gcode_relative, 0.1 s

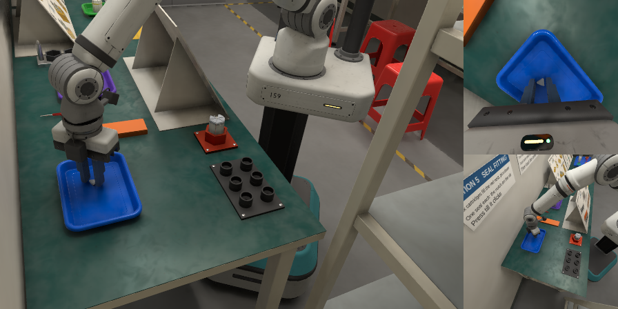R 584 -366 20, 0 -1 -100, 6 100 -1, 21. Camera 1114 -19 579, -77 -10 -62, -20 97 10

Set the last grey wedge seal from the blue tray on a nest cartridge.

G91 G1 X0.0 Y0.0 Z0.0 A0.0 B0.0 C0.0 S12.2
